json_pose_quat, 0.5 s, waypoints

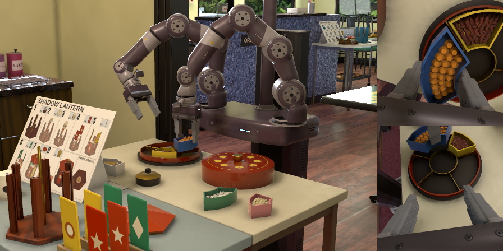R 315 -274 139, 2 69 -72, 100 -2 1, 75. L 315 -61 85, -2 1 -100, 27 -96 -1, 58. Base. Camera 1653 1325 583, -68 -70 -23, -72 70 0
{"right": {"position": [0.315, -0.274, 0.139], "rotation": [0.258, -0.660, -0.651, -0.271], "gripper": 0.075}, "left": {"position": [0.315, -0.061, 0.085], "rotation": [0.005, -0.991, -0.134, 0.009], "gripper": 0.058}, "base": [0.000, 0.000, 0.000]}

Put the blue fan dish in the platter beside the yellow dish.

{"right": {"rotation": [0.257, -0.661, -0.651, -0.271]}, "left": {"position": [0.315, -0.061, 0.073], "rotation": [0.004, -0.991, -0.135, 0.008], "gripper": 0.048}}
